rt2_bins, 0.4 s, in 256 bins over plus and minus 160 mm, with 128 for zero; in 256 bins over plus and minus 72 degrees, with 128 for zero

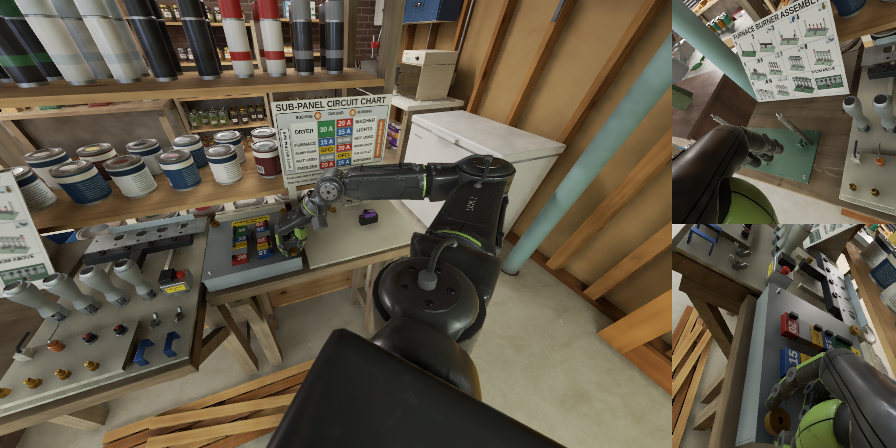R 370 -393 910, 1 1 -100, 89 45 1, 3, tips 5 34 125, 27 60 125, 6 44 70, -10 41 62, -22 41 56. L 574 138 1146, 0 0 -100, -100 0 0, 96, tips 15 12 123, 21 -106 124, 4 -106 125, -13 -107 122, -28 -104 102. Base. Head -61 40. Camera 62 -76 1360, 37 -67 -64, -88 -48 0

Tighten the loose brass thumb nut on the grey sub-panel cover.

0 128 128 128 128 128 128 254 131 129 125 124 129 127 128 128 128 128 128 128 128 128 128 128 128 128 128 128 128 0 128 128 128 128 128 128 128 128 128 128 128 128 128 128 128 128 128 128 128 128
